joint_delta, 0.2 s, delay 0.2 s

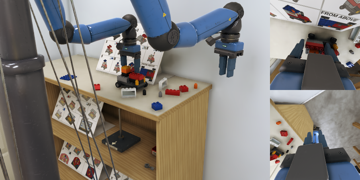R joints 15 19 85 0 -104 0, 534 -338 132, 0 0 -100, -26 -97 0, 24. L joints -14 9 88 0 -98 14, 483 118 75, -1 0 -100, 0 -100 0, 72. Torso joints 781. Base. Camera -445 -738 458, 69 62 -36, 66 -75 -3

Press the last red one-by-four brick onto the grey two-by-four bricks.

R500500499500501500500 L480515585500401535507 B500500500
